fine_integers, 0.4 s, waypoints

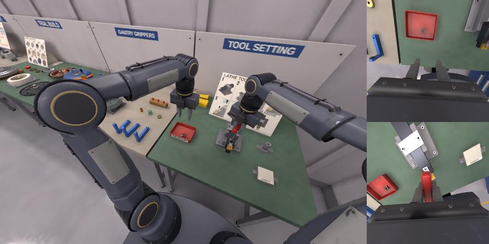R 473 -40 202, -1 1 -100, -41 -91 -1, 17. L 421 199 239, -1 0 -100, 1 -100 0, 38. Base. Camera 45 34 627, 63 29 -72, 41 -91 0
47319,-4030,20219,-30656,6522,151,1723,42104,19945,23878,-31403,-155,80,3785,0,0,0

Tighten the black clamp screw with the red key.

47329,-4035,20153,-24662,19368,60,48,42128,19939,23873,-31396,-154,78,3785,4,19,-1
